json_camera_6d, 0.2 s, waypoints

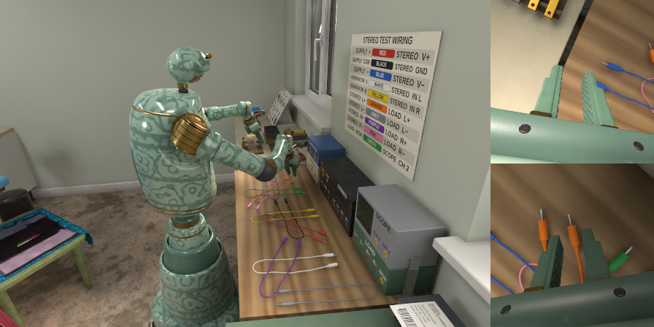R 237 50 1446, 28 69 67, 83 18 -54, 23. L 87 -128 1586, 45 76 47, 26 39 -88, 23. Base. Camera 707, -7 -91 -41
{"right": {"position": [0.237, 0.050, 1.446], "rotation": [0.487, -0.703, 0.518, 0.826, 0.178, -0.535], "gripper": 0.023}, "left": {"position": [0.087, -0.128, 1.586], "rotation": [0.857, -0.515, 0.023, 0.260, 0.394, -0.881], "gripper": 0.023}, "base": [0.000, 0.000, 0.000]}

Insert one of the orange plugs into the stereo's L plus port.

{"right": {"position": [0.237, 0.057, 1.449], "rotation": [0.488, -0.704, 0.516, 0.825, 0.179, -0.536], "gripper": 0.023}, "left": {"position": [0.087, -0.127, 1.586], "rotation": [0.861, -0.508, 0.030, 0.257, 0.384, -0.887], "gripper": 0.023}, "base": [0.000, 0.000, 0.000]}
